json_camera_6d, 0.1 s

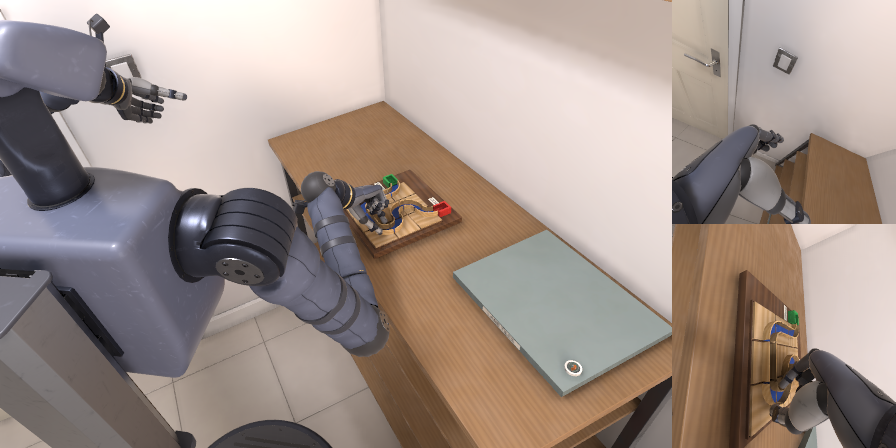R 109 -1 1107, 62 70 35, 35 -65 67, 16, tips 15 25 124, 15 66 126, 7 45 63, -10 43 56, -22 41 51. L -360 -267 977, 73 3 69, 68 7 -73, 96, tips 15 12 123, 21 -106 124, 4 -106 125, -13 -107 122, -28 -104 102. Camera 795, -13 -74 -66
{"right": {"position": [0.109, -0.001, 1.107], "rotation": [-0.704, 0.292, 0.647, 0.351, -0.649, 0.675], "gripper": 0.016, "thumb": [0.015, 0.025, 0.124], "index": [0.015, 0.066, 0.126], "middle": [0.007, 0.045, 0.063], "ring": [-0.010, 0.043, 0.056], "little": [-0.022, 0.041, 0.051]}, "left": {"position": [-0.360, -0.267, 0.977], "rotation": [0.070, -0.997, -0.036, 0.685, 0.075, -0.725], "gripper": 0.096, "thumb": [0.015, 0.012, 0.123], "index": [0.021, -0.106, 0.124], "middle": [0.004, -0.106, 0.125], "ring": [-0.013, -0.107, 0.122], "little": [-0.028, -0.104, 0.102]}}

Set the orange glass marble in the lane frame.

{"right": {"position": [0.107, -0.012, 1.097], "rotation": [-0.704, 0.293, 0.647, 0.351, -0.649, 0.675], "gripper": 0.025, "thumb": [0.015, 0.018, 0.124], "index": [0.015, 0.074, 0.126], "middle": [0.007, 0.043, 0.068], "ring": [-0.010, 0.041, 0.060], "little": [-0.021, 0.039, 0.055]}, "left": {"position": [-0.360, -0.267, 0.977], "rotation": [0.069, -0.997, -0.036, 0.686, 0.074, -0.724], "gripper": 0.096, "thumb": [0.015, 0.012, 0.123], "index": [0.021, -0.106, 0.124], "middle": [0.004, -0.106, 0.125], "ring": [-0.013, -0.107, 0.122], "little": [-0.028, -0.104, 0.102]}}
